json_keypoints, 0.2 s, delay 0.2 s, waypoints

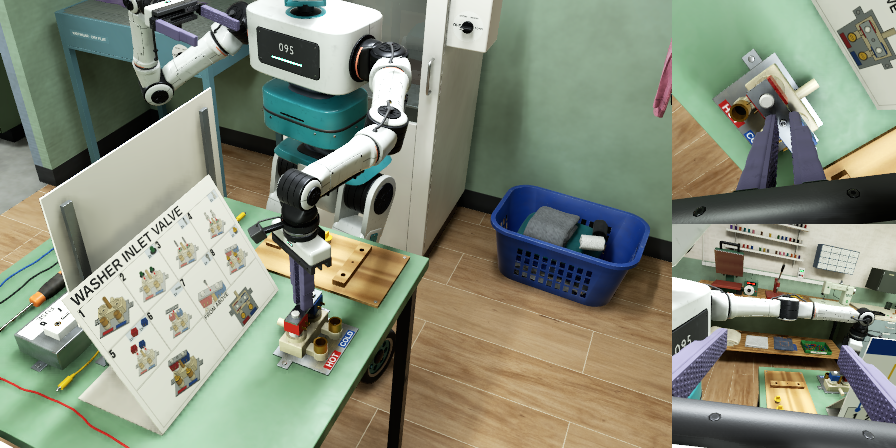R 306 -82 429, -2 99 -12, 100 3 3, 128. L 611 428 96, -1 0 -100, -27 -96 0, 14. Base. Camera 1347 1070 992, -64 -49 -59, -61 79 0
{"right": {"points": [309.0, -201.0, 443.5, 232.2, -84.0, 426.8, 380.0, -79.7, 431.8]}, "left": {"points": [611.4, 428.9, 216.3, 606.2, 412.2, 96.4, 615.3, 444.7, 96.2]}, "base": [0.0, 0.0, 0.000]}

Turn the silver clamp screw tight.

{"right": {"points": [309.5, -202.0, 443.2, 232.6, -85.1, 426.7, 380.4, -80.7, 431.6]}, "left": {"points": [612.1, 428.0, 215.8, 614.6, 411.5, 95.8, 608.5, 444.6, 95.9]}, "base": [-0.2, -0.1, 0.000]}
